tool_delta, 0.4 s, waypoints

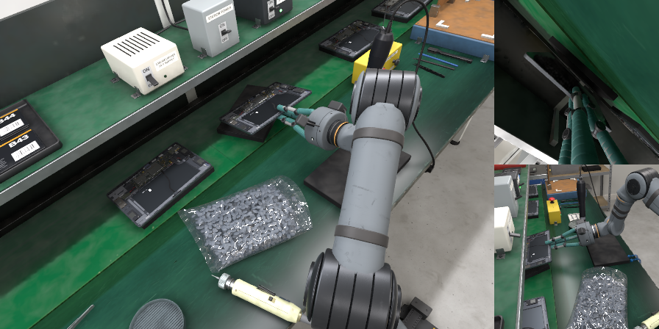R 26 593 725, -61 22 76, 14 97 -17, 13. Camera 1419, -10 74 67, 99 13 0

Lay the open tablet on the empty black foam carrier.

R499508511501500500487
